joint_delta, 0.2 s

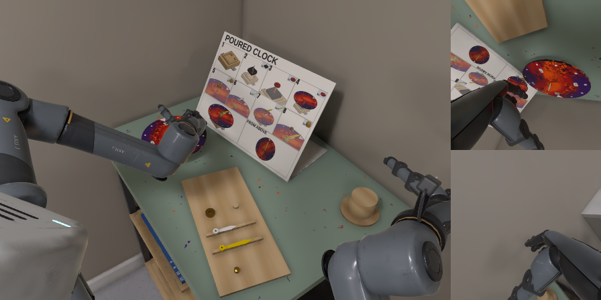R joints 36 24 -33 120 -5 -73 138, 636 -27 353, 67 73 -16, 70 -69 -21, 96, tips 17 -13 122, 29 106 123, 6 107 125, -18 107 121. L joints 46 98 -81 114 7 -66 -2, 536 573 164, 20 98 0, -74 15 65, 61, tips 17 6 124, 28 -99 125, 6 -44 75, -13 -40 67. Torso joints 680. Camera 129 -144 783, 46 57 -68, 77 -63 -1

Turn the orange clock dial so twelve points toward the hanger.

Rt500500500 L506477526470525477599501t500501500i500500500m500500500r500500500
